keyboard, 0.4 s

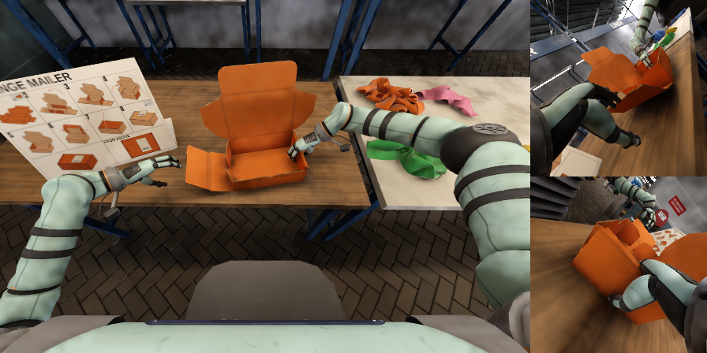R 118 517 390, -15 99 -3, -97 -15 -19, 7, tips 12 31 103, 18 49 104, 4 50 105. L -284 452 282, 41 85 33, -65 53 -55, 64, tips 13 -1 105, 18 -78 105, 3 -77 105. Base. Head 0 50. Camera 1337, 0 85 52, 100 0 0

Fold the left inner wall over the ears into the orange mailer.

R> x7 L> d24 f32 w4
